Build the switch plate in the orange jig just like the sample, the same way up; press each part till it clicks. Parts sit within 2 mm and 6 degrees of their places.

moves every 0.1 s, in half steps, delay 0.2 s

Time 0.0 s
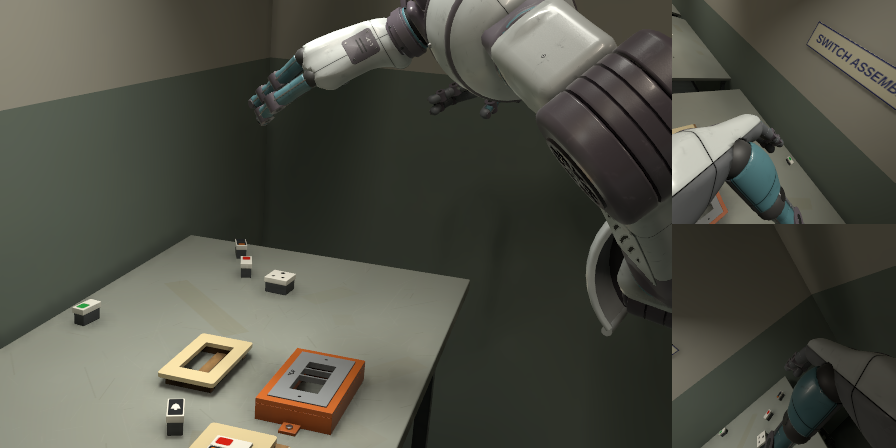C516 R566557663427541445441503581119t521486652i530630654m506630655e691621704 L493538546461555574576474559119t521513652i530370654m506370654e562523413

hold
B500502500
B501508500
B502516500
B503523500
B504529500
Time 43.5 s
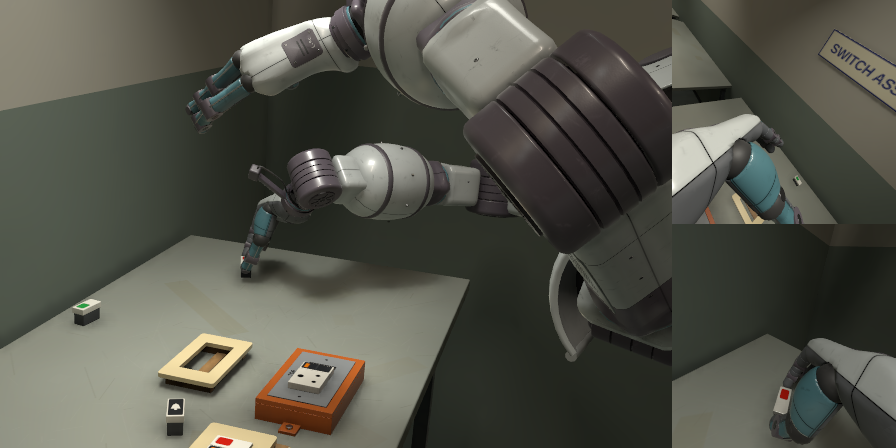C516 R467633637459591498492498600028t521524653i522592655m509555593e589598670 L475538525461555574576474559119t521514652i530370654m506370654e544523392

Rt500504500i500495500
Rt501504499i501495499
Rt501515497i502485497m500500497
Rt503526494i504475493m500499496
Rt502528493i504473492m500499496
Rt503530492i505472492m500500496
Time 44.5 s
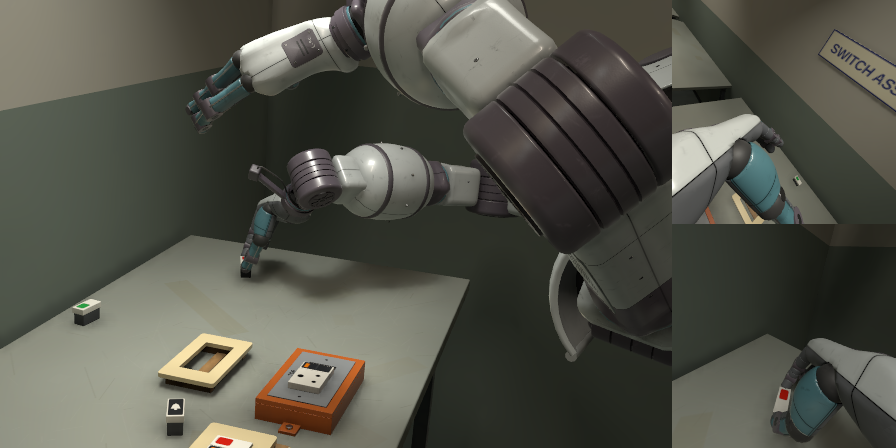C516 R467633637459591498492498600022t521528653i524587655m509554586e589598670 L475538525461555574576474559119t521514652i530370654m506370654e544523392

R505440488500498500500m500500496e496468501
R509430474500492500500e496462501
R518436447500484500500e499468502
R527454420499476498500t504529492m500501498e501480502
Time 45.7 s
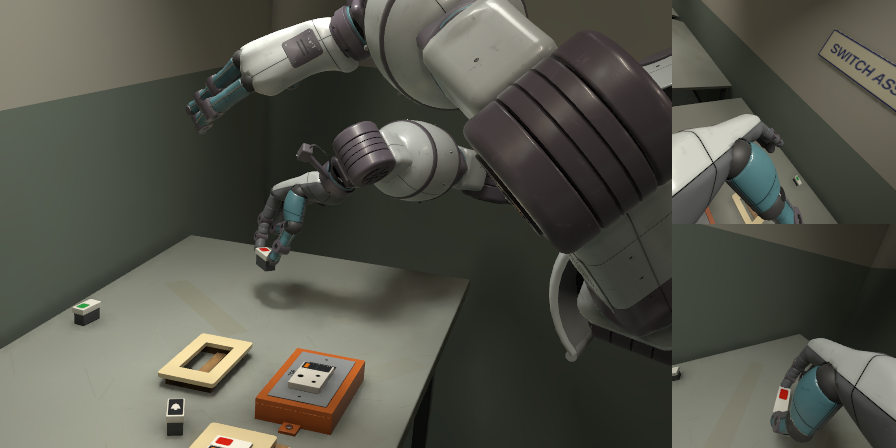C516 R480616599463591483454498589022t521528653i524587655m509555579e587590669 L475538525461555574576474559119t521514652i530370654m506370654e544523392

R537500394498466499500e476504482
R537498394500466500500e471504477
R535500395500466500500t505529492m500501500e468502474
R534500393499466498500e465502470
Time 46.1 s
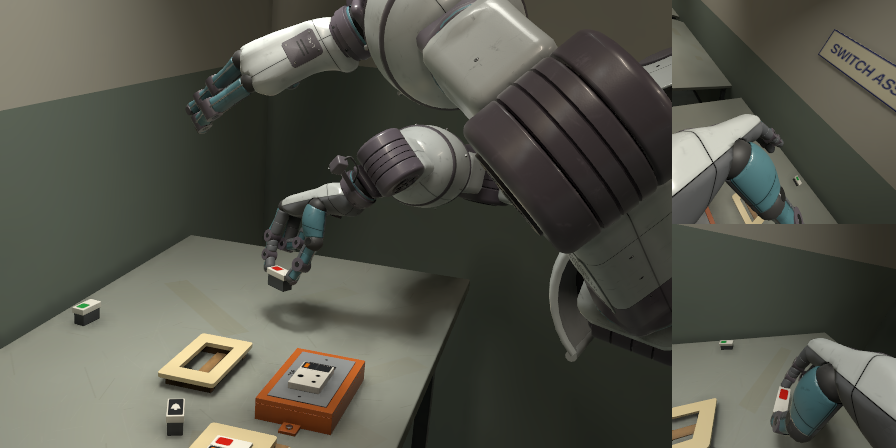C516 R487616579468591475436499577022t521528653i524587655m509555579e582591666 L475538525461555574576474559119t521514652i530370654m506370654e544523392

R534500393498466499500e464502469
R534500393498468499500e461502465
R537502394498468499500e460504461
R534500399500468500500e459502458
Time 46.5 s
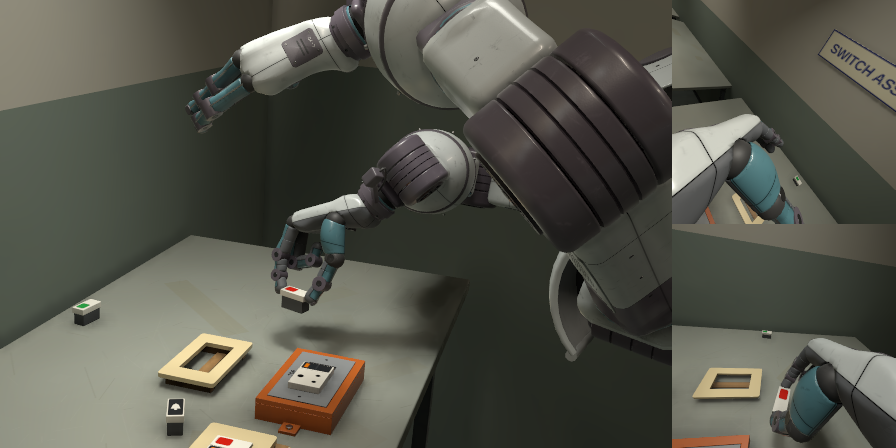C516 R496616553476592468418499557023t523528653i524587655m509556579e574591660 L475538525461555574576474559119t521514652i530370654m506370654e544523392

R529506411500472500500e465506464
R523512427498476499500e472510466
R516522454498484499500
R509528479
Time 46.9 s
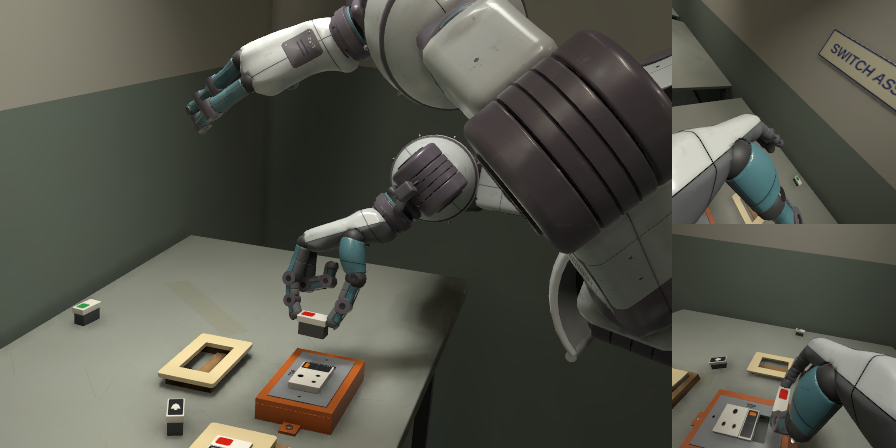C516 R503616532484592464407499538023t523528653i524587655m509556579e566591651 L475538525461555574576474559119t521514652i530370654m506370654e544523392

R502520493
hold
R500502500
hold
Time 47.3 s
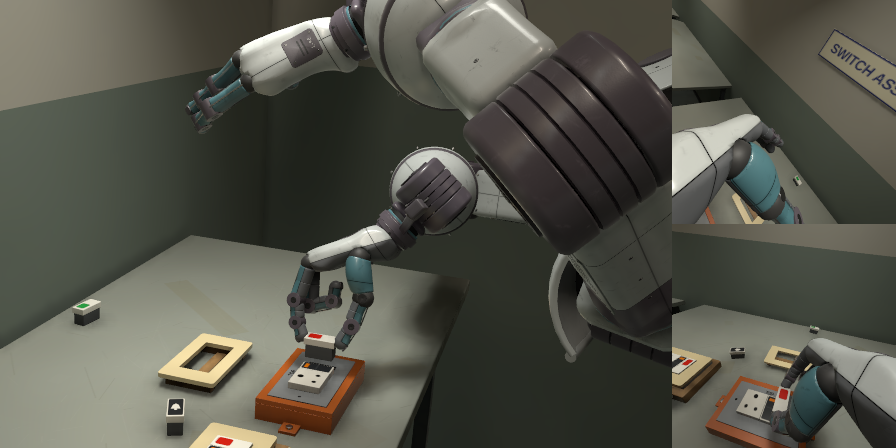C516 R505621526487592462405500531023t523528653i524587655m509556579e563594649 L475538525461555574576474559119t521514652i530370654m506370654e544524392

hold
R503500503501500502500
R504504505
R504512505
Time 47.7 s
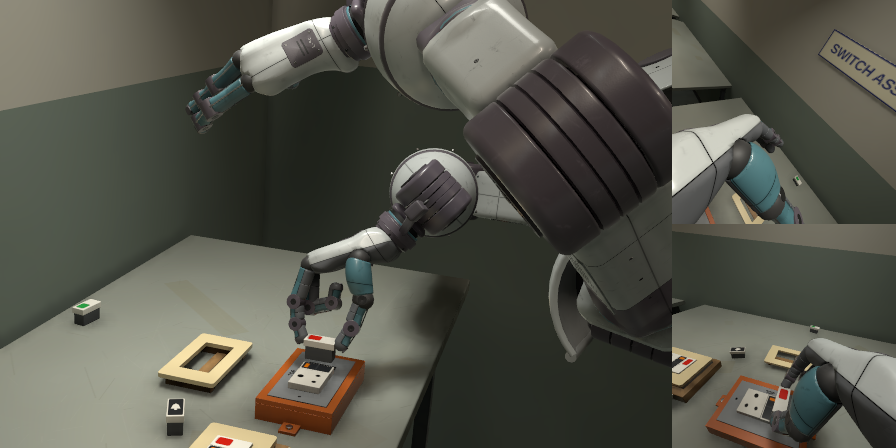C516 R505621526487591462405500531023t523528653i524587655m509556579e563595649 L475538525461555574576474559119t521514652i530370654m506370654e544524392

R501522502502500499500
R500522500
R500518500
R502516499
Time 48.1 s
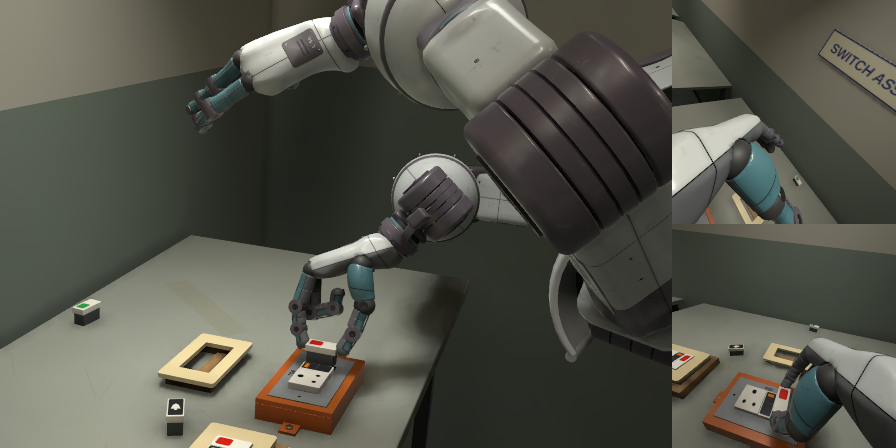C516 R506623526487592462405499531023t523528653i524587655m509556579e564596649 L475538525461555574576474559119t521514652i530370654m506370654e544524392

R500518500e502506501
R500520500e502506501
R500520500e502508501
R500518500
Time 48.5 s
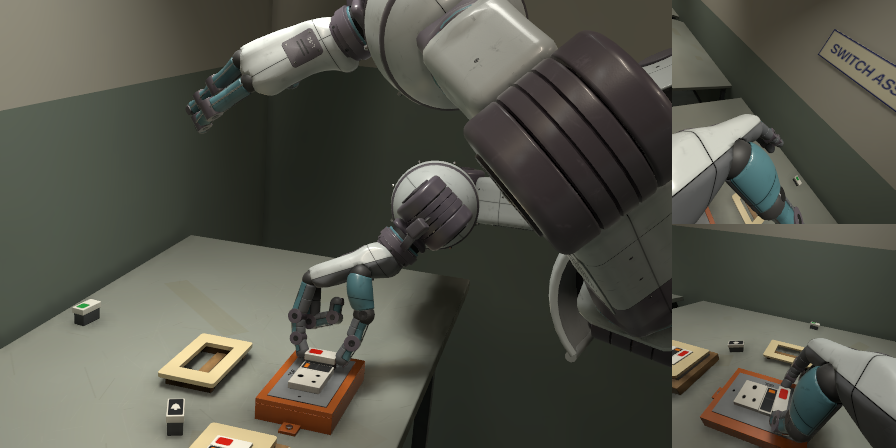C516 R506627526487592463405499531023t523528653i524587655m509556579e565598649 L475538525461555574576474559119t521514652i530370654m506370654e544523392

R500510500
R500506500
R500500500
hold
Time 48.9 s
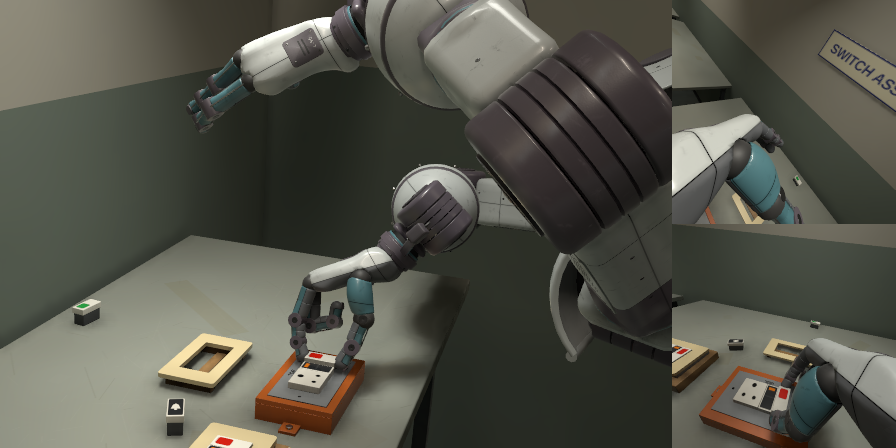C516 R506629526487592462405499531023t524528653i524587655m509556579e565599650 L476538525461555574576474559119t521514652i530370654m506370654e544523392

R500500500
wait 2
Rt502522495i501478494
Rt501507499i500492499
Rt500499500i501500500
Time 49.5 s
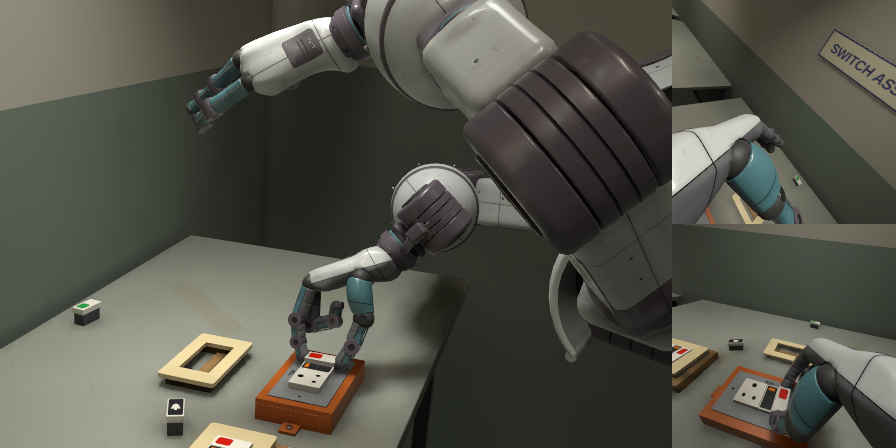C516 R506628526487592463405499531023t524528653i524587655m509556579e565599650 L475538525461555574576474559119t521514652i530370654m506370654e544523392

Ri501501500
hold
Rt500499500i500501500
Rt500497500i500502500
Rt499494500i499506500m500499504
Ri498505500m500500507
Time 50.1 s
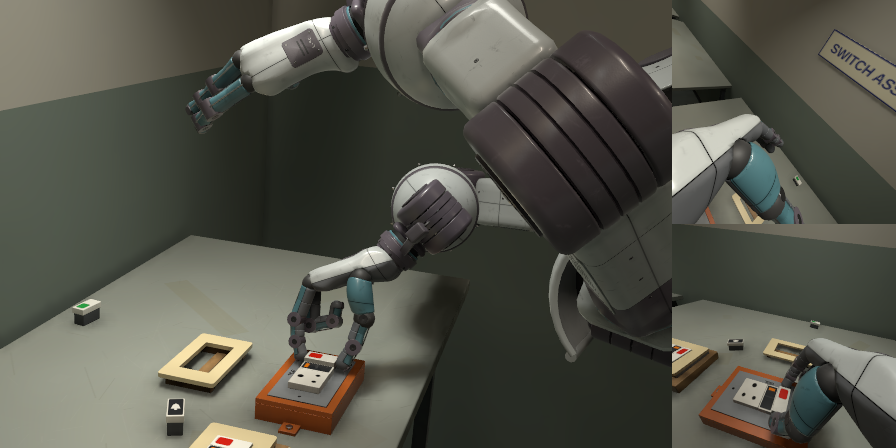C516 R506628526487592463405499531027t524526653i524590655m509556579e565599650 L475538525461555574576474559119t521514652i530370654m506370654e544523392

Rt498497500i498503500m500500507
R500498500t498498500m500500507
R500484500t498499500m500499506
R504470499m500499505
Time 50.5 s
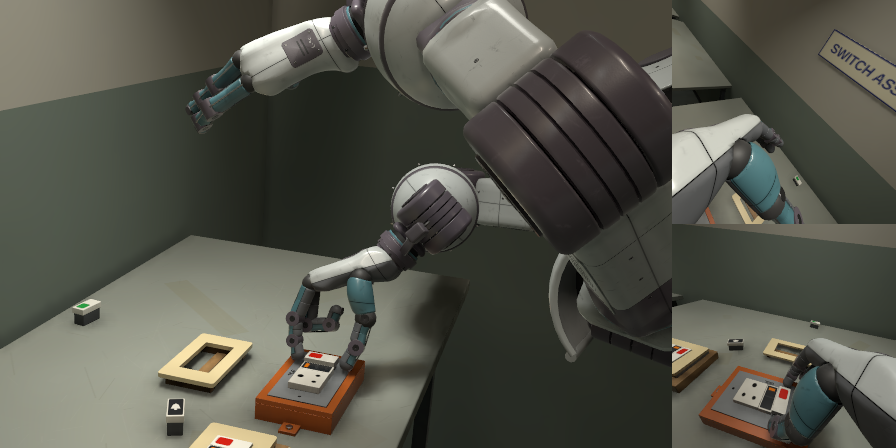C516 R506628526487592463405499531034t523521653i522595655m509556586e565599650 L475538525461555574576474559119t521514652i530370654m506370654e544523392

R524470489t500501500m500499503e493480498
R543480482498498501500e494486493
R545500481e496500493
R532514487e496510495
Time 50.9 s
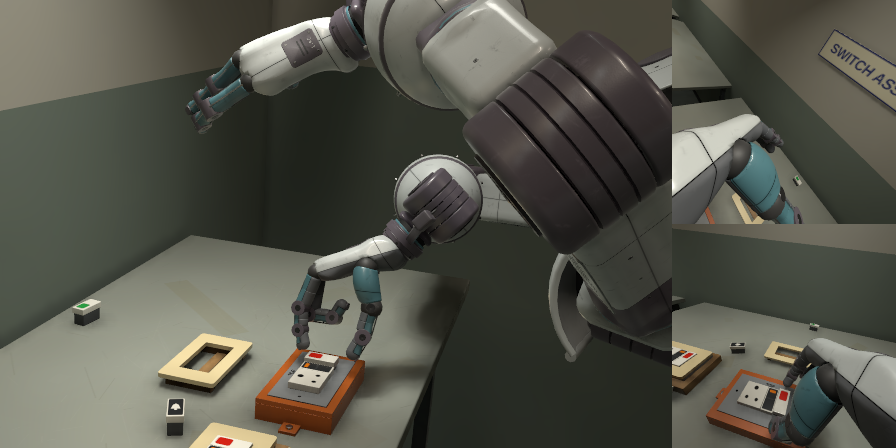C516 R508624526487592463405499531034t521520653i522595655m509554592e564596649 L475538525461555574576474559119t521514652i530370654m506370654e544523392

R516522491499500496500m499500501e497514497
R503522495496500495500e501516498
R499524496497500490500
R498530494497498488500i499498500
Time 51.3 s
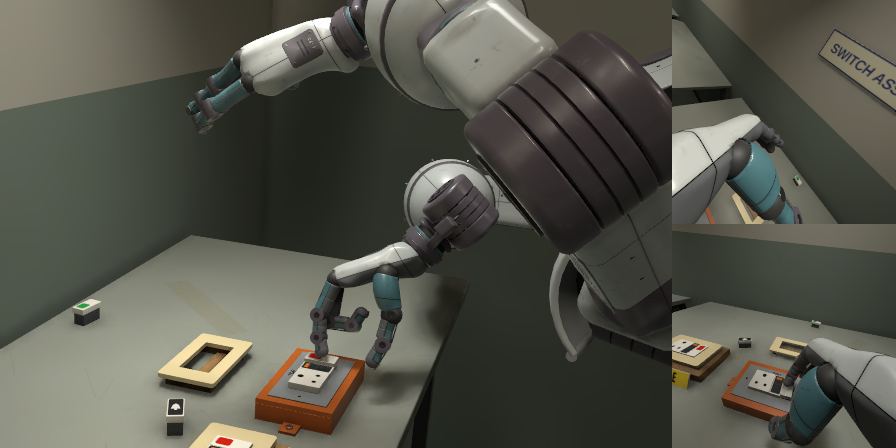C516 R515625523487591461405499531033t521521653i522596655m508554593e563597648 L475538525461555574576474559119t521514652i530370654m506370654e544523392

R498534494497498488500
R498538494496500487500
R500538492
R500538492499498488500i499498500
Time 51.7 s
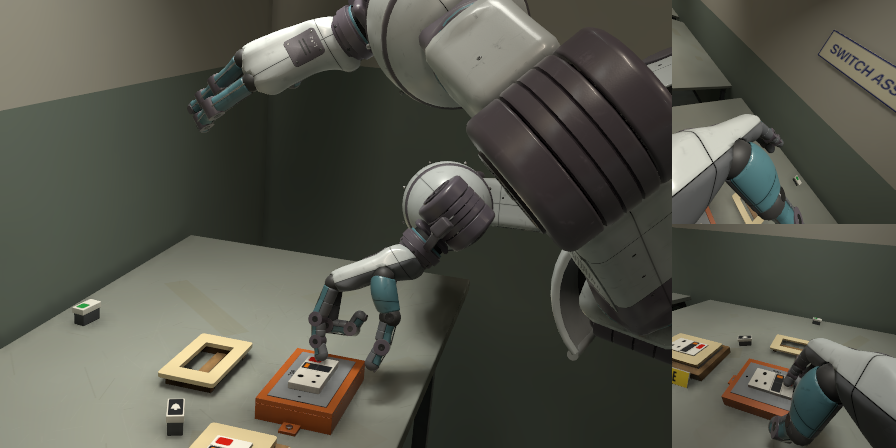C516 R515626523489591460405502531033t521521653i522596654m508554593e564599648 L476538525461555574576474559119t521514652i530370654m506370654e544523392

Ri499497500
hold
Rt500497500i498500501
R500528494497498490500t500493500i498505501
R501518496498498492500t500492500i498508501
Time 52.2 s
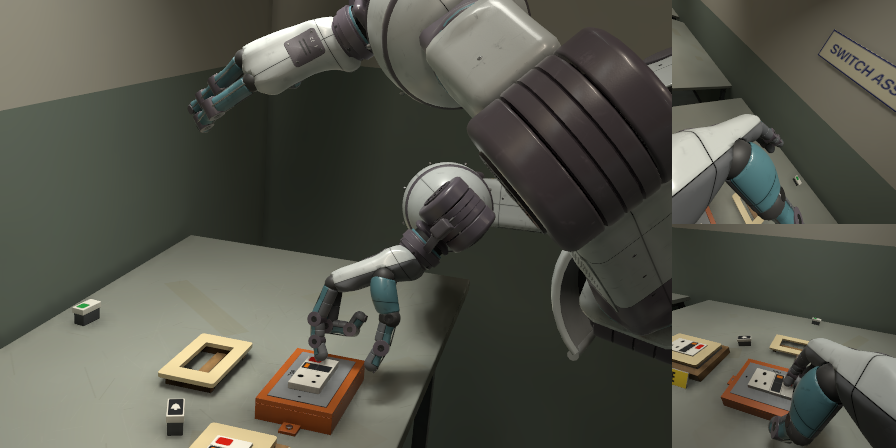C516 R514626523488591460405501531033t521521653i522595654m508554593e564599648 L476538525461555574576474559119t521514652i530370654m506370654e544523392

R500510500498498494500i498509501
R496500501499500496500i498509501
R492482502499500498500i499510500e498482501
R487464504i499507500e496470501
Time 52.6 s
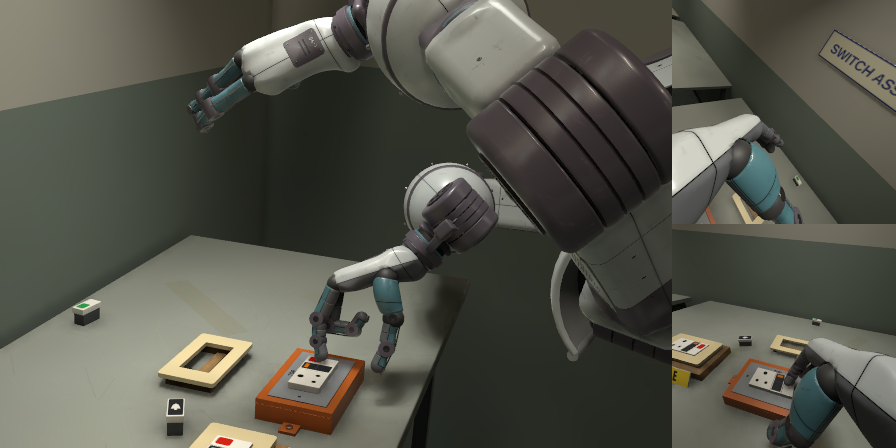C516 R515626522488591461405500531042t521514653i521598654m508554593e564599648 L476538524461555574576474559119t521514652i530370654m506370654e544523392

R470448511i501499500e499464502
R449448517i501496500e501468502
R421462522500500500500e501478504
R402482528e501492502
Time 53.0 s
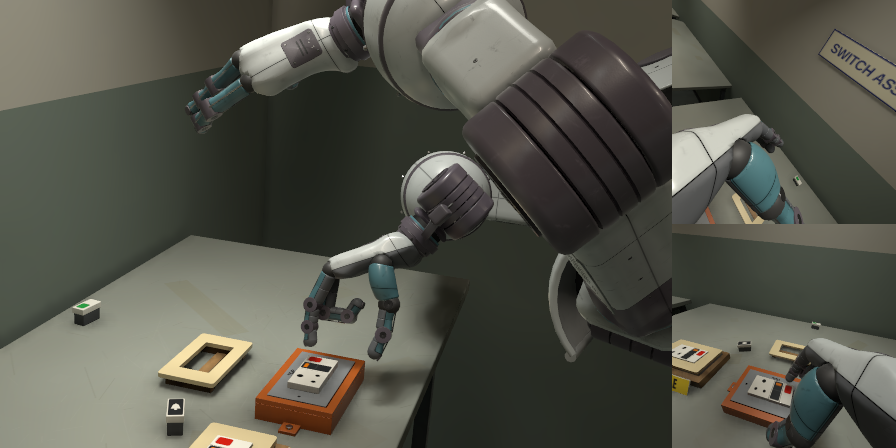C516 R512620523488591461405501531047t521513653i520607655m508554593e563594648 L475538525461555574576474559119t521514652i530370654m506370654e544523392

R391494533501500502500
R389498533
R393502532501500504500e493500491
R396502529e491496490
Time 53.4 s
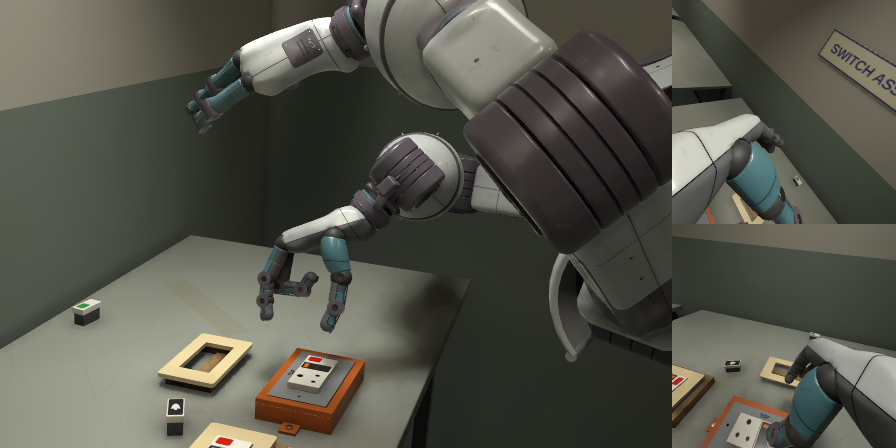C516 R493614529489591461405501530046t521513653i521604655m508554593e563591648 L475538525461555574576474559119t521514652i530370654m506370654e544523392

R408506526501500504500e490500488
R425514521
R450524514
R473528508
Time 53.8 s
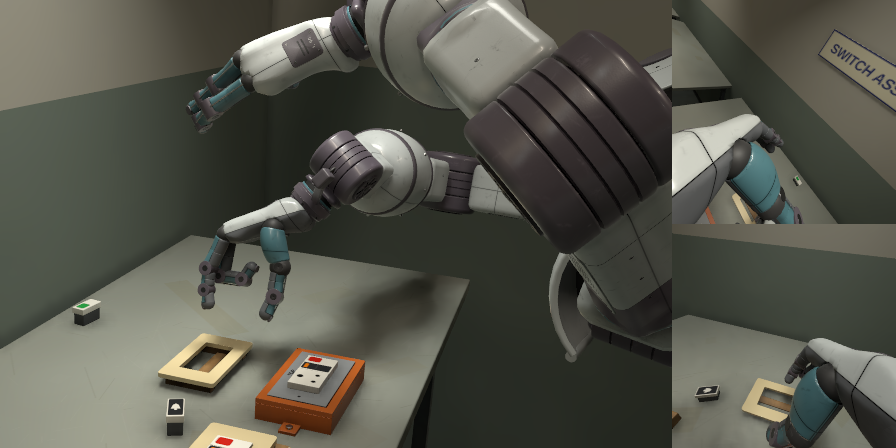C516 R472615535488591461405500530046t521513653i521604655m508554593e561591646 L475538525461555574576474559119t521514652i530370654m506370654e544523392

R490520503
R498508501501500502500
hold
hold
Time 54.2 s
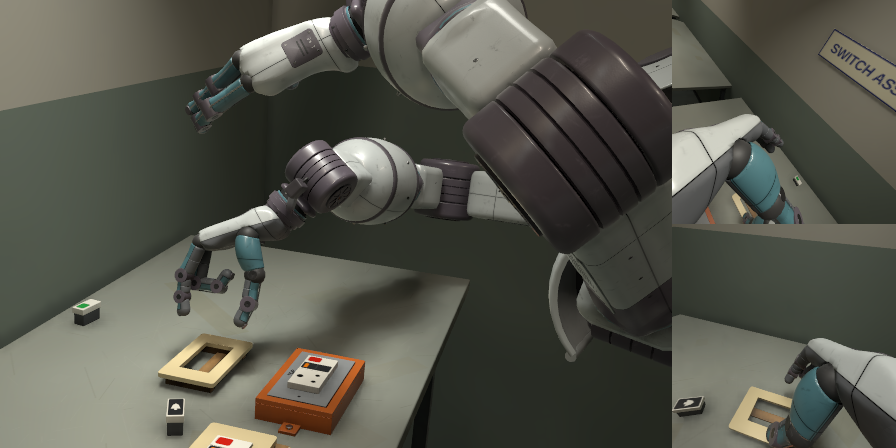C516 R465619537487591461405500530046t521513653i521604655m508554593e560594645 L475538525461555574576474559119t521514652i530370654m506370654e544523392

R501514496
R499530490
R498544486500502500500e495520491
R496546487e495520491
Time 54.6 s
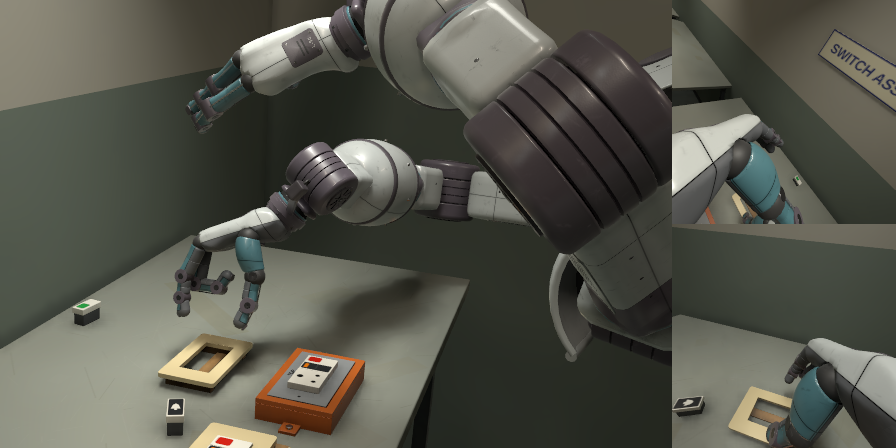C516 R465620537487591462405499530046t521513653i521604655m508554593e560595645 L475538525461555574576474559119t521514652i530370654m506370654e544523392

R497542490e498520494
R501534496
R500518500
R500506500
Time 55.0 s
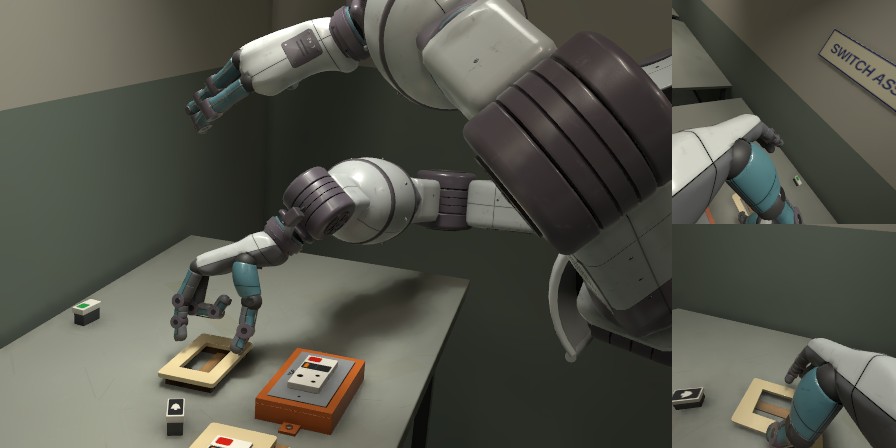C516 R464629534487591462405499531046t521513653i521604655m508554593e560599643 L475538525461555574576474559119t521514652i530370654m506370654e544524392

hold
hold
R499502498t500504500i500497500
R498504499t500505500i500495500
R498504499t500505500
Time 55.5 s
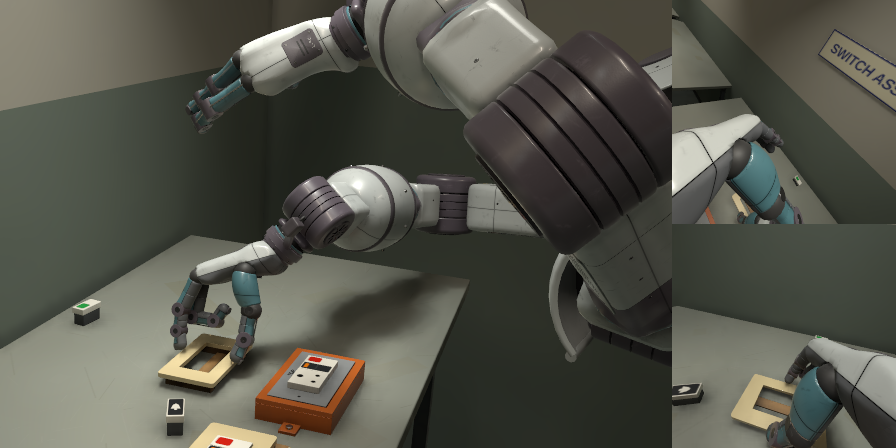C516 R464632534487591462405499531045t521513653i521603655m508554593e560601643 L475538525461555574576474559119t521514652i530370654m506370654e544523392

Rt500504500i500495500
Rt500504500i501499500
hold
Rt499504500
hold
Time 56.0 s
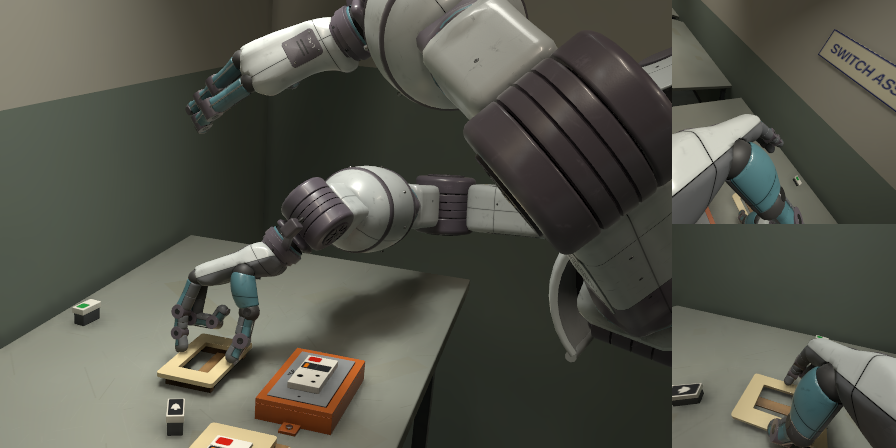C516 R464632534487591462405499531038t522519653i521599655m508554593e560601643 L475538525461555574576474559119t521514652i530370654m506370654e544523392

Rt500504500
Ri500495500
Rt501515498i502483498m501500497
Rt501526495i503473495m501499496
Rt502530494i504470494m500500496
Rm500500496
R500498500m500500496
R502484499i503470494m500500496
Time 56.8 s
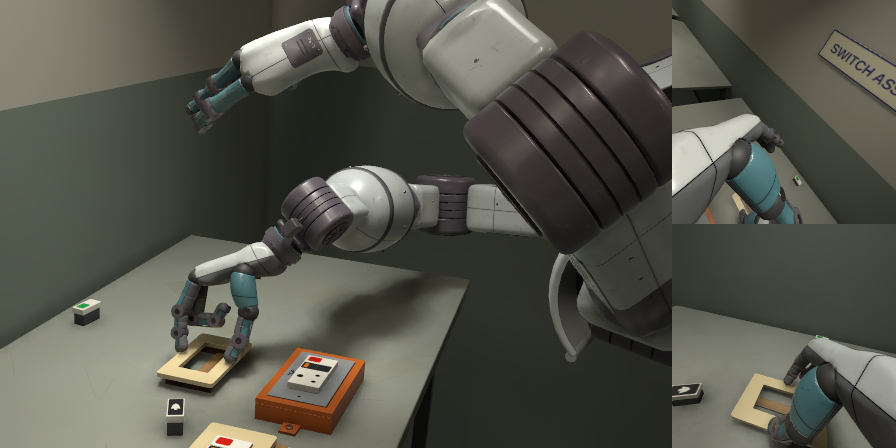C516 R464632534487591462405499531036t522520654i522599655m509553589e560601643 L475538525461555574576474559119t521514652i530370654m506370654e544523392

R503466497m500500496
R514450492
R530442487502500499500m500500496e496462501
R554450479e499464504
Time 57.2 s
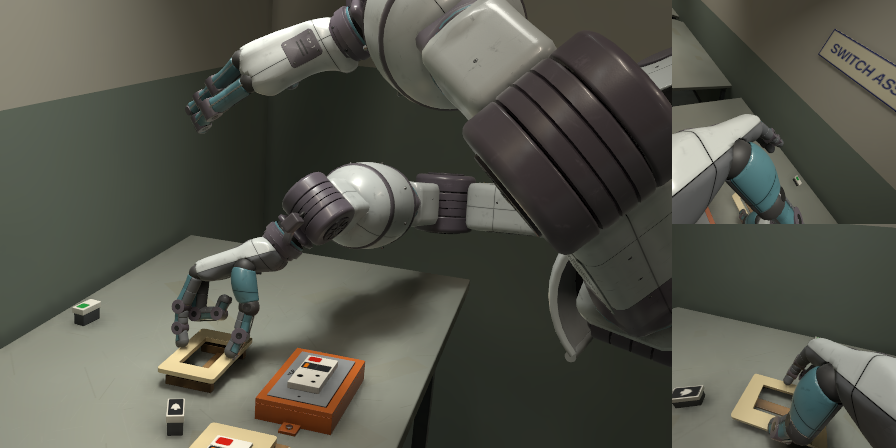C516 R464630534487591462405499531036t522520654i522599655m509554585e559600643 L475538525461555574576474559119t521514652i530370654m506370654e544523392

R576464468e502474506
R591484462m500501498e501490502
R595494461e497496497
R594502459e494498493
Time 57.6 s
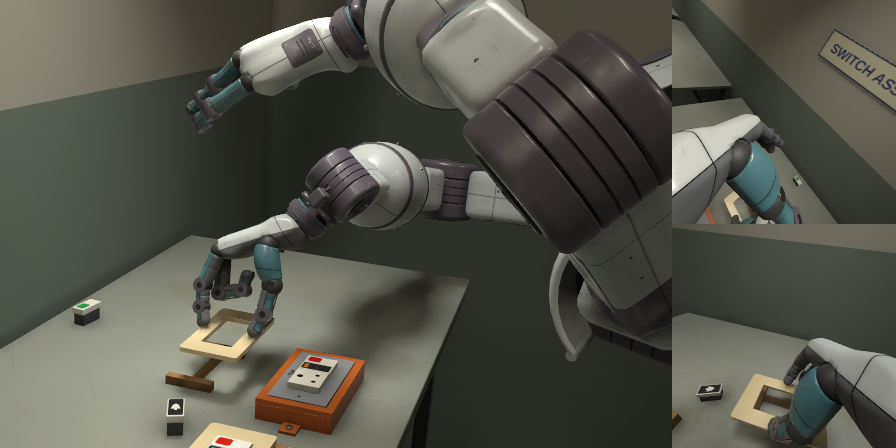C516 R475619530486592462405498531036t522520654i522599655m509554580e559594643 L475538525461555574576474559119t521514652i530370654m506370654e544523392

R591504460e493498490
R580508465499500496500e493500490
R565514473
R539524485
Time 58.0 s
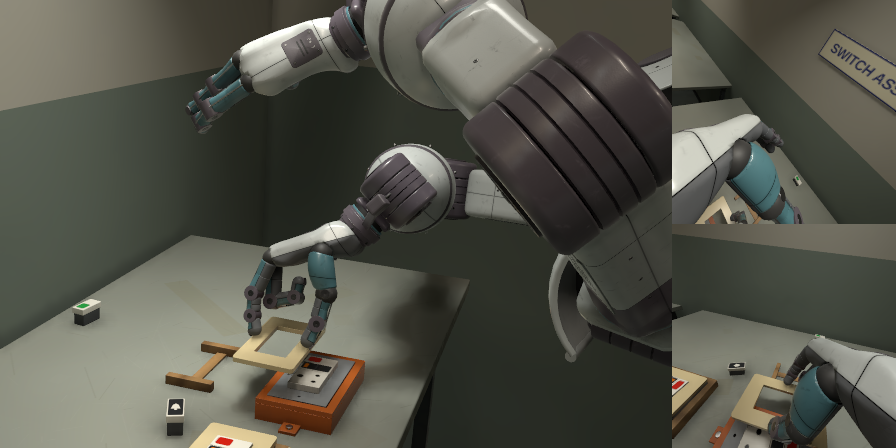C516 R494618521486592463405498531037t522520654i522599655m509555579e558593643 L475538525461555574576474559119t521514652i530370654m506370654e544523392

R519526493
R505520496
hold
hold
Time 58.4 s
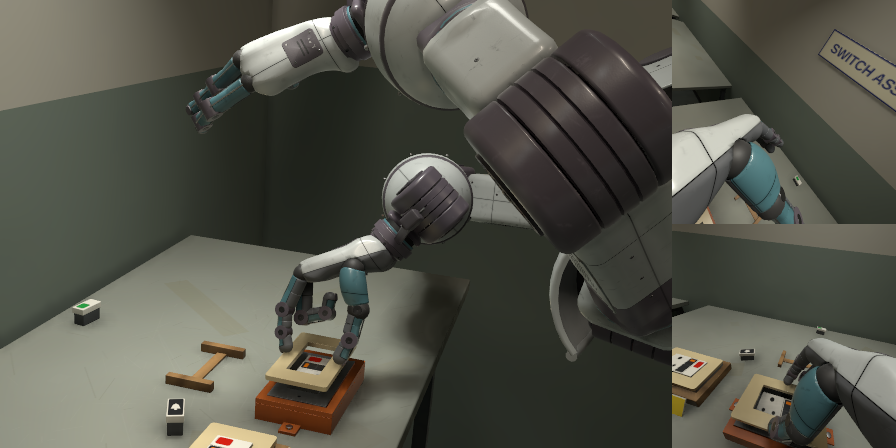C516 R503622518487592462405499531037t522520654i522599655m509555579e558596641 L475538525461555574576474559119t521514652i530370654m506370654e544523392

hold
R501500504498498501500
R504502505497498503500
R502506506
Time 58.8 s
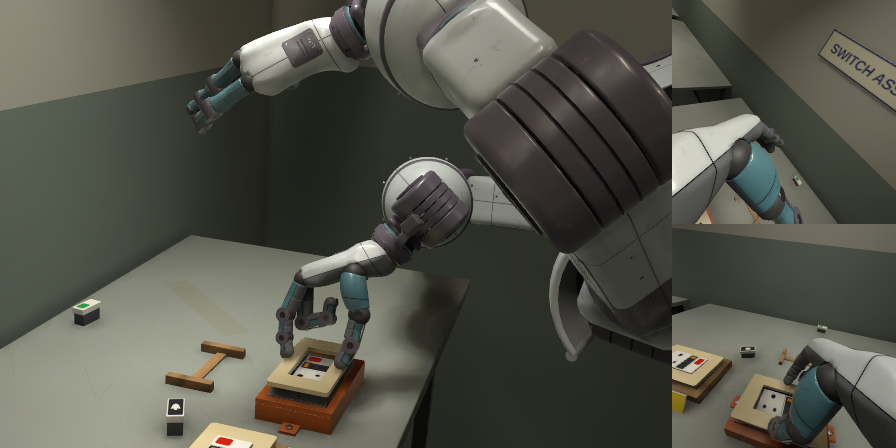C516 R503623517487592462405500531037t522520654i522599655m509555579e558596641 L475538525461555574576474559119t521514652i530370654m506370654e544523392

R501510502
R500512500
R499514498
R500512500
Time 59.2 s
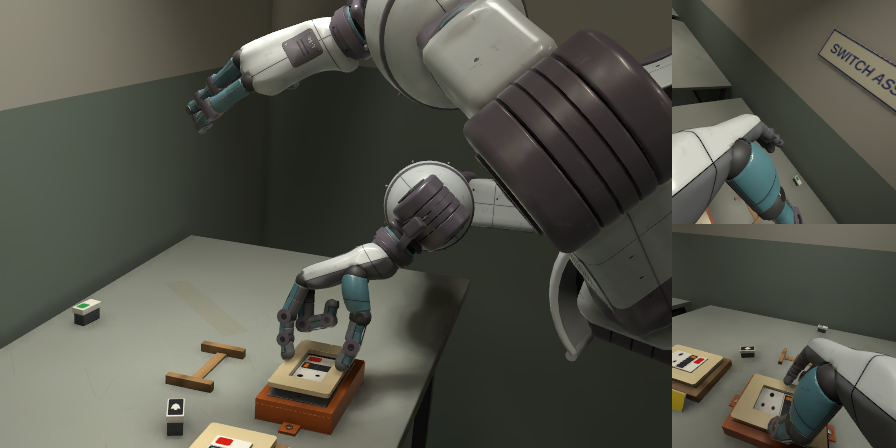C516 R504625518486591461405499530037t522520654i522599655m509555579e559598643 L475538525461555574576474559119t521514652i530370654m506370654e544523392

R500508500
hold
hold
R500500500
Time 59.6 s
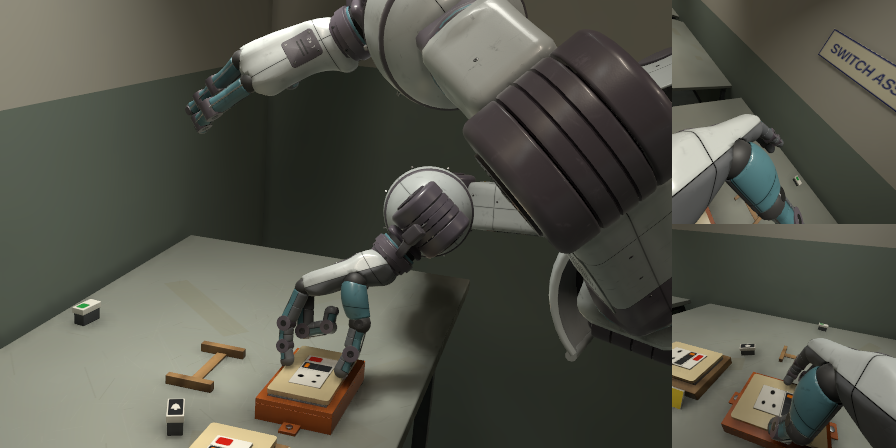C516 R504627518487591461405499530037t522520654i522599655m509555579e559600643 L475538525461555574576474559119t521514652i530370654m506370654e544523392

hold
R500502500
R499508498e500498500
R499516496502498499500
R499524496
R498532494
R498536492
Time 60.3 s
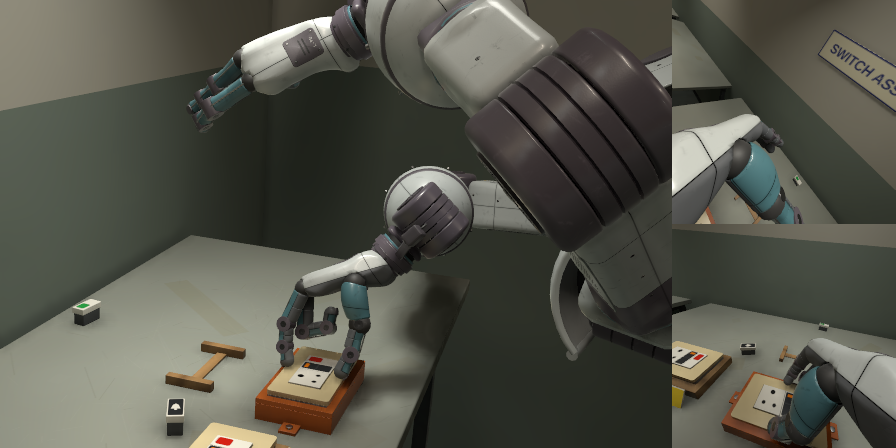C516 R504627518487591461404499529037t523520654i522599655m509555579e559599643 L476538525461555574576474559119t521514652i530370654m506370654e544523392

R498542492
hold
hold
R498530492
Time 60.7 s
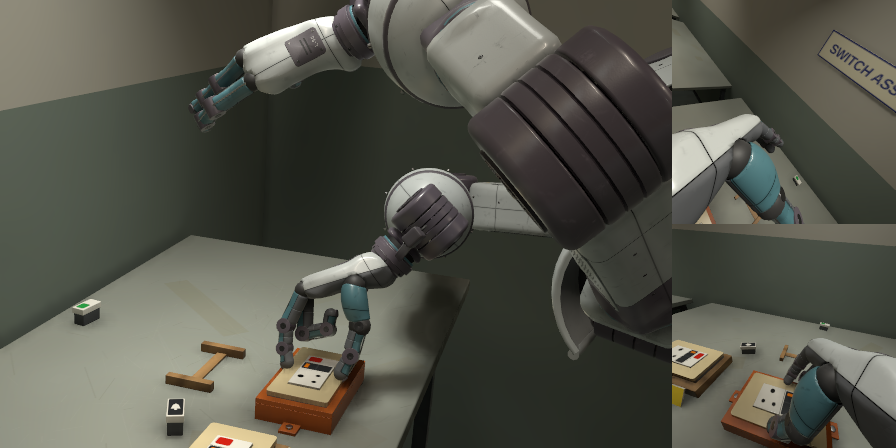C516 R504628518487591460404499529036t524520654i522600655m509555579e560600643 L476538525461555574576474559119t521514652i530370654m506370654e544523392

R498520494
R499508496e495494497
R499498498
R500492500
R500488500
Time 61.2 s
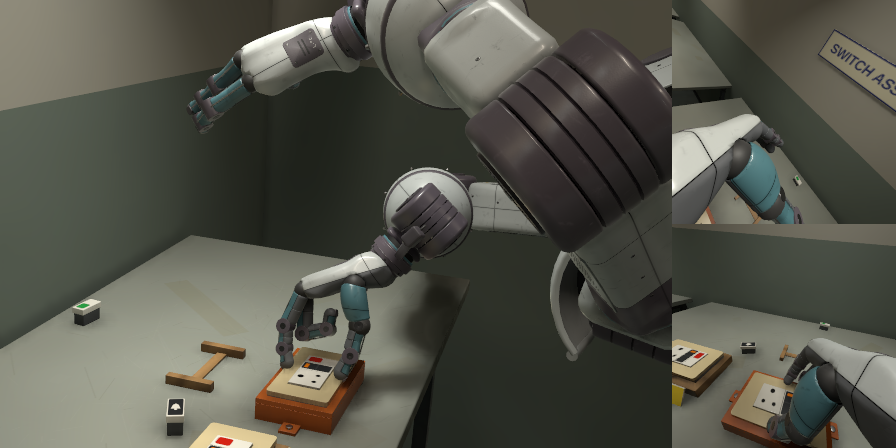C516 R504628518488591461404499529036t524520654i522599655m509555579e559600643 L475538525461555574576474559119t521514652i530370654m506370654e544523392

hold
hold
hold
R500502500t501529493m500501500
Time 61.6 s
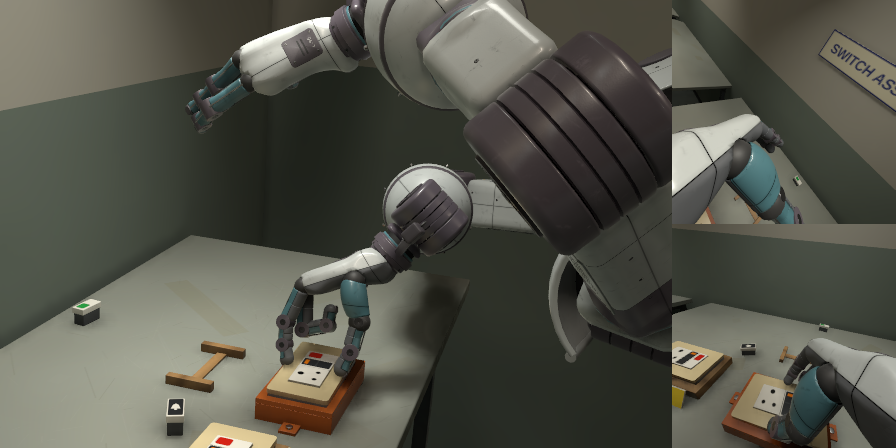C516 R504626518487591461404499529036t523520654i522599655m509555579e559598643 L475538524461555574576474559119t521514652i530370654m506370654e544524392

R502506499t500519496i502479497m500500503
R502506501t499500500i500497500m500499508
R501502502t499487500i500509500m500500510
R500488500t498484500i500511500m500500508
R500472500t498483499i500512499m500500507
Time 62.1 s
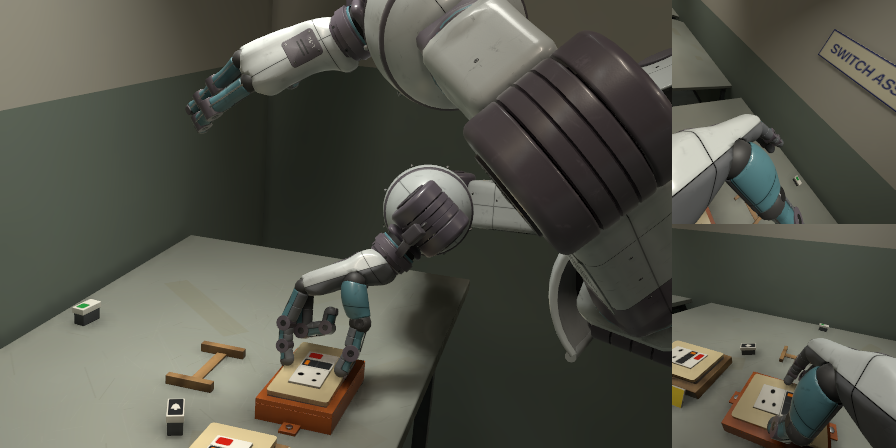C516 R504627518487591461404499529036t523520653i522600655m509555582e559599643 L475538525461555574576474559119t521514652i530370654m506370654e544524392

R505450505t499492499i500504499e499468502
R512438513t500499500m500500502e503458512
R525432528t500502500i500499500e515456525
R537436544e527464538
